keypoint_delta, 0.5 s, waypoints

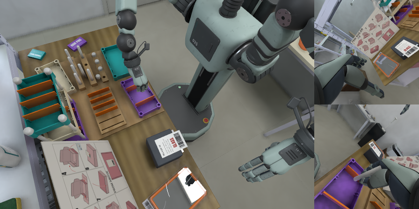R -13 660 405, 3 100 2, 46 1 -89, 3, tips 11 31 105, 18 50 106, 4 43 105, -10 42 102. L 299 458 71, 0 100 0, 84 0 54, 81, tips 13 10 103, 18 -89 104, 3 -89 105, -11 -90 102. Base. Camera 1576, 7 90 44, 100 -8 0

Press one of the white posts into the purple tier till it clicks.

R576512450504501497500501505t502505499i500495498m500500500r500500500 L501500499 B500500500
